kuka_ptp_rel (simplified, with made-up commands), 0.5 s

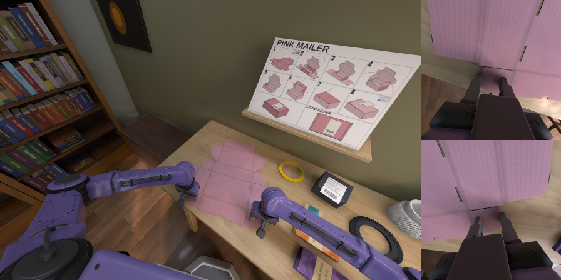R joints 36 49 114 122 -95 -106 106, 363 -138 14, 1 6 -100, -11 -99 -6, 41. L joints 51 55 101 117 -89 -94 83, 397 174 14, -1 -6 -100, -11 -99 6, 41. Torso joints 748. Base. Camera 129 18 706, 68 16 -71, 22 -98 0

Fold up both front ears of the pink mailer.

R: PTP_REL {A1 0.70, A2 -0.81, A3 -0.75, A4 0.55, A5 0.31, A6 -0.92, A7 2.18}
R: GRIP(39.7)
L: PTP_REL {A1 0.47, A2 0.84, A3 -0.06, A4 0.57, A5 0.27, A6 0.12, A7 -1.00}
L: GRIP(40.3)
